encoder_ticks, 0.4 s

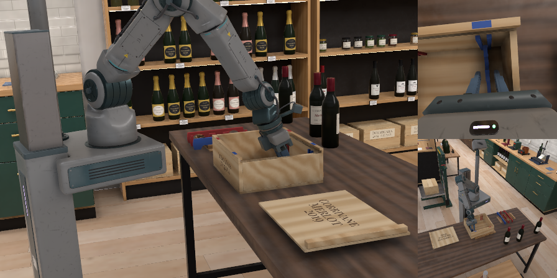R joints 74 45 37 119 -74 14 -143, 452 -324 864, 35 -10 -93, -28 -96 0, 30. Torso joints 551. Base. Camera -413 -1408 1306, 48 84 -25, 86 -50 -5
2892,2555,2472,3403,1209,2205,425,30,551,0,0,2048

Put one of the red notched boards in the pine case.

2938,2542,2535,3405,1266,2246,366,30,551,0,0,2048
